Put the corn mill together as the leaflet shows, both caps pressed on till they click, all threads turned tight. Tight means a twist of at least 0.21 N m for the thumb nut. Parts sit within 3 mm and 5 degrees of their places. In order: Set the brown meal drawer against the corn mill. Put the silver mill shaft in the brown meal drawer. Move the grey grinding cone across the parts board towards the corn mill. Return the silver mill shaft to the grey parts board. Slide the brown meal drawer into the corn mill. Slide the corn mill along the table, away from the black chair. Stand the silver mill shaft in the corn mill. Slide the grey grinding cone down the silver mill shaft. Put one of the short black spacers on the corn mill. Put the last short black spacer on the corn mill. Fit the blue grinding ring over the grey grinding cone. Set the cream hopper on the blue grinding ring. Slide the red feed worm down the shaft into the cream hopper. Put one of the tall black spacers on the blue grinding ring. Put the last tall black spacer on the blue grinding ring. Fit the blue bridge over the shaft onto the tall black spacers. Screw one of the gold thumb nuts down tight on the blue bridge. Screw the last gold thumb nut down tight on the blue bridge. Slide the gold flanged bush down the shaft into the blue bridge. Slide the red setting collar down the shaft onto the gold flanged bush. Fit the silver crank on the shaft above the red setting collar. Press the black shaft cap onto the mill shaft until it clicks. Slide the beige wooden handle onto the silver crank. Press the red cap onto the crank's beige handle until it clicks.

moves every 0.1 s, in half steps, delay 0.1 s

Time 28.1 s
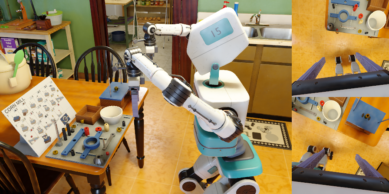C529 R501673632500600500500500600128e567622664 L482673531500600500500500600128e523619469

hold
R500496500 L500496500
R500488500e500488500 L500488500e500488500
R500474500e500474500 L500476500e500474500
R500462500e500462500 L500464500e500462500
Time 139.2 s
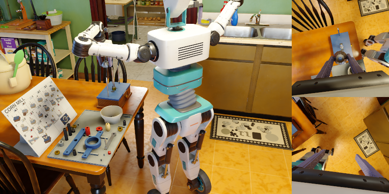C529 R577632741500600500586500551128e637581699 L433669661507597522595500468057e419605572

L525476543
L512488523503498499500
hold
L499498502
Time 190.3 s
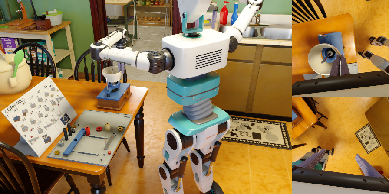C529 R595632710500600500586500551128e655581669 L454689666494600502596506472006e434624594

L500524500
L500518500
L500516500
L500518500
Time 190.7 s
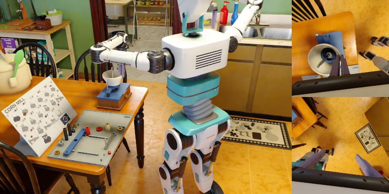C529 R595632710500600500586500551128e655581669 L454695666493600503596507473006e434627594

L498518499
L500508500
hold
hold
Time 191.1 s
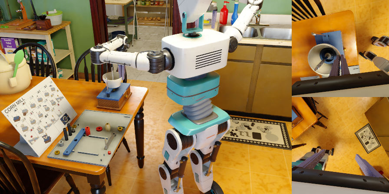C529 R595632710500600500586500551128e655581669 L454698666494600502596507472006e434628594

hold
L500500500500500500513
hold
hold
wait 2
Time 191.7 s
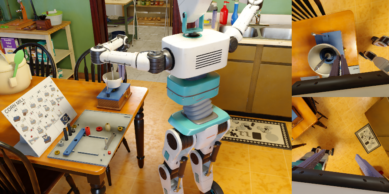C529 R595632710500600500586500551128e655581669 L454698666494600502596507472014e434628594

hold
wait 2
L500476500
L499448497500500500526e500470496
L494422489
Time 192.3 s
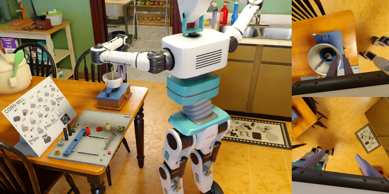C529 R595632710500600500586500551128e655581669 L454698666493600502596507472019e434627594

L487416475
L474440445
L460472417499500497500
L452494405499498497500
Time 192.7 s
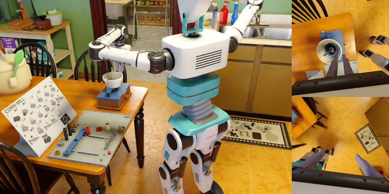C529 R595632711500600500586500551128e655581669 L451681660493600503596507472019e432621587

L453508403497498497500
L455520404
L455530404
L455540408498498499500
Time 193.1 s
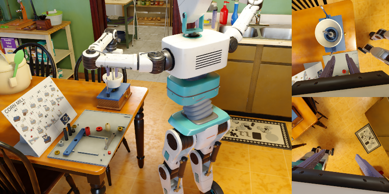C529 R595632710500600500586500551128e655581669 L441682639495600502596505473045e429624564

L456550411499498497500
L457554414
L459554414498500499500
L459554414496498498500
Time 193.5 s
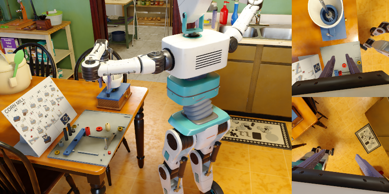C529 R595632710500600500586500551128e655581669 L431692619497600502596504474045e433629543

L457554414
L459554414
L459554414501500498500
Re500498500 L459554414499498497500e536502448
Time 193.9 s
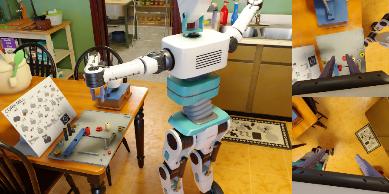C529 R595632710500600500586500551128e655581669 L423704600498600501597502475045e440630527

L458554416e533504455
L459552419
L463548420498500499500
L469536441
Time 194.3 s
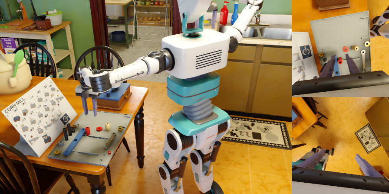C529 R595632710500600500586500551128e655581669 L414716582499600500597501475045e447630517

L480526461500498500500
L491512481
L497504492
hold
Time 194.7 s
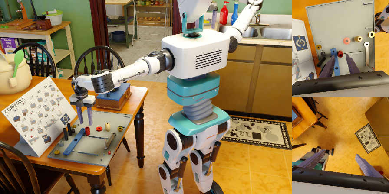C529 R595632710500600500586500551128e655581669 L409722572500600500597500476045e450629514

hold
hold
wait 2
L501498503
hold
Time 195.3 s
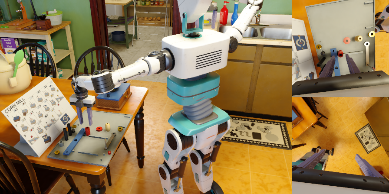C529 R595632710500600500586500551128e655581669 L409722572500600500597500476045e450629514

hold
hold
L500520500
L502540501
L502548501
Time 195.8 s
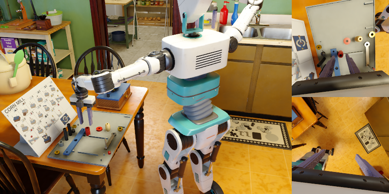C529 R595632710500600500586500551128e655581669 L409723572500600500597500476045e449629514

L500546500
L500536500
L500524500
hold
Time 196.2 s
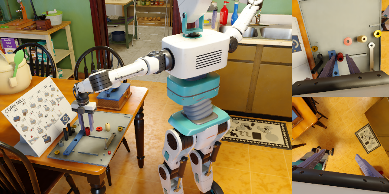C529 R595632710500600500586500551128e655581669 L410733573500600500597500476045e446629518

L500502500
hold
L500500500500500500460
L500500500500500500460
L500500500500500500460
hold
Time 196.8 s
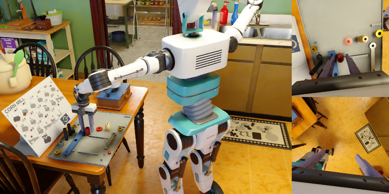C529 R595632710500600500586500551128e655581669 L410734572500600500597500476045e446629518

hold
L500500500500500500472
hold
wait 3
L500478500
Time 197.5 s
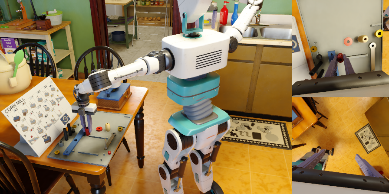C529 R595632710500600500586500551128e655581669 L410734572500600500597500476024e446629518

L500454504
L506436520e508502486
L515430541e503504499
L519432561e487506516
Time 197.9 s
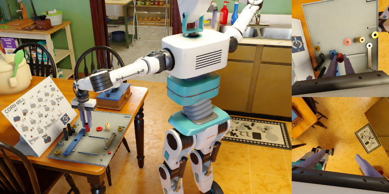C529 R595632710500600500586500551128e655581669 L410726574500600500597500476024e448629516

L522436575501502498500
L524440580
L524440580
L524440580
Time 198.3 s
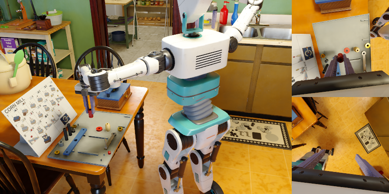C529 R595632710500600500586500551128e655581669 L414711589500600501597500475024e444630521

L526440581500502500500
L526438581
L524438580
L524440580
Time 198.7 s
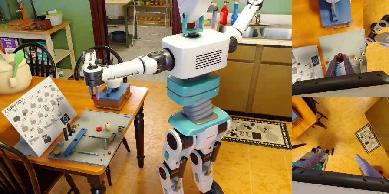C529 R595632710500600500586500551128e655581669 L420698607500600500597500475024e436629533

L524440580e477480577
L524440580500502500500
L524440580
L526442581
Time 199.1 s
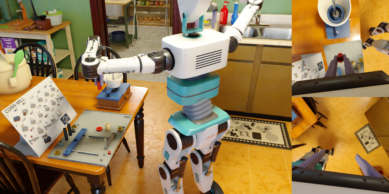C529 R595632710500600500586500551128e655581669 L425685624500600500597500474024e431626550

L525442583
L524446585500502500500
L526450586
L528452586e514470587
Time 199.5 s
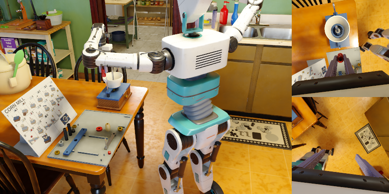C529 R595632710500600500586500551128e655581669 L430672643500600500596500473024e429621569

L527452588e522466586
L524456585502502501500e528466582
L523462578e530474576
L517470560
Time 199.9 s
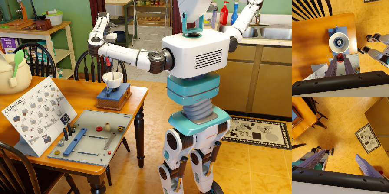C529 R595632710500600500586500551128e655581669 L436662661500600499596499473024e434613589

L511478540
L505488519
hold
hold
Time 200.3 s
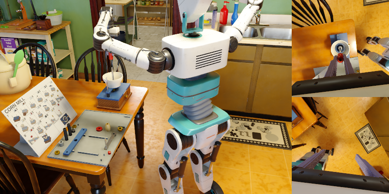C529 R595632710500600500586500551128e655581669 L438657671500600500596500472024e438611599

hold
hold
L500524500
L502548501
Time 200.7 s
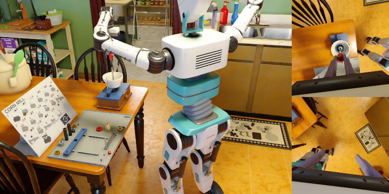C529 R595632710500600500586500551128e655581669 L438657671500600500596500472024e438611599

L499560502
L499558502
L500546500
L500530500
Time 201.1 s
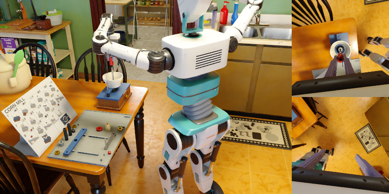C529 R595632710500600500586500551128e655581669 L438669671500600500596500472024e437616598

L500522500
L500522500
L500534500e497508497
L500550500
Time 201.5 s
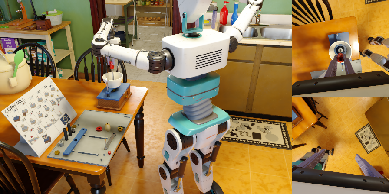C529 R595632710500600500586500551128e655581669 L438675671500600500596500472024e436619597

L500562500
L500572500
L500572500
L500568500
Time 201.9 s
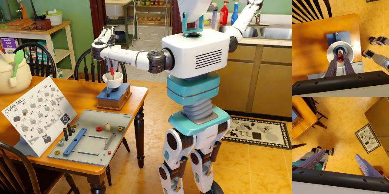C529 R595632710500600500586500551128e655581669 L438688671500600500596500472024e435624596

L500552500
L500534500
L501514498
L501504498
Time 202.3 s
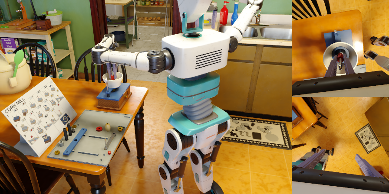C529 R595632710500600500586500551128e655581669 L438699671500600500596500472024e435630596

L500500500
hold
L500500500500500500515
hold
hold
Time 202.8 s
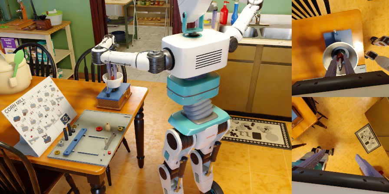C529 R595632710500600500586500551128e655581669 L439700671500600500596500472024e435630596

hold
hold
hold
Re500502500 L500476500e501482503
L500452500
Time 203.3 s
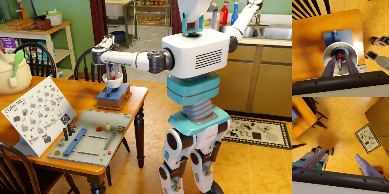C529 R595632710500600500586500551128e655581669 L438700671500600500596500472039e435630596

L500428500
L500414500
L496408494
L491418481
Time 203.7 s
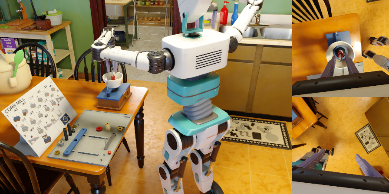C529 R595632710500600500586500551128e655581669 L438685671500600501596500472039e435623596

L473454451e487476459
L457490424
L448514410
L448526410498498499500
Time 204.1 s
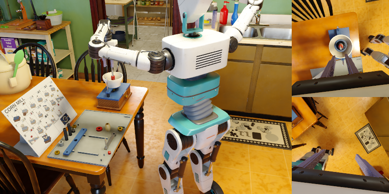C529 R595632710500600500586500551128e655581669 L433675661500600501596501472039e432619587

L451530413
L451532413
L451536413
L452538416
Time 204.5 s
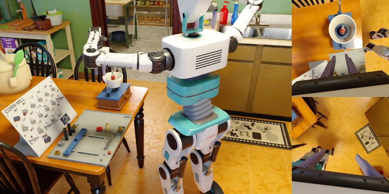C529 R595632710500600500586500551128e655581669 L422681642500600500596500473039e429624568

L452540416500498500500
L452542416
L454542416
L452542416
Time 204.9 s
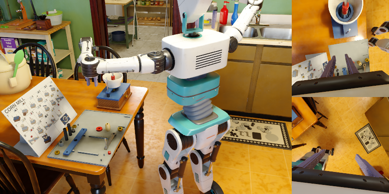C529 R595632710500600500586500551128e655581669 L412689623500600501597500474039e431628550

L452542416
L452542416497498501500
L454542416
L454542416500498500500
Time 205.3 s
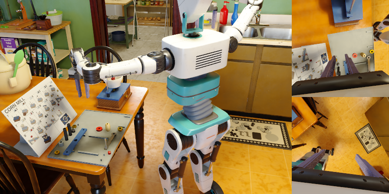C529 R595632710500600500586500551128e655581669 L401699605500600500597500474039e435630537

L452542416
L451542417
L454540421
L458536427
